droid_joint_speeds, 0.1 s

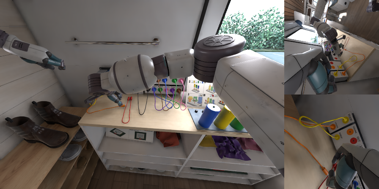R joints 136 6 -108 96 55 -87 70, 763 139 42, 13 -46 -88, 96 27 0, 14, tips 24 34 133, 26 83 135, 8 54 93. L joints 137 79 -83 98 124 -64 -91, 745 436 281, 64 -5 -76, 8 100 0, 13, tips 24 -35 133, 26 -82 135, 9 -54 93. Torso joints 290. Base. Head 0 35. Camera 262 -1 456, 81 0 -58, 0 -100 0

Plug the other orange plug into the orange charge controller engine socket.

[-0.09, 0.03, 0.01, 0.03, -0.04, -0.11, 0.12, 0.88, 0.000, 0.000, 0.000, 0.000, 0.000, 0.000, 0.000, 0.000, 0.000, -0.03, 0.01, -0.01, 0.03, -0.01, 0.03, 0.00, 0.89, 0.000, 0.000, 0.000, 0.000, 0.000, 0.000, 0.000, 0.000, 0.000, 0.019, 0.000, 0.000, 0.00, 0.00, 0.00]
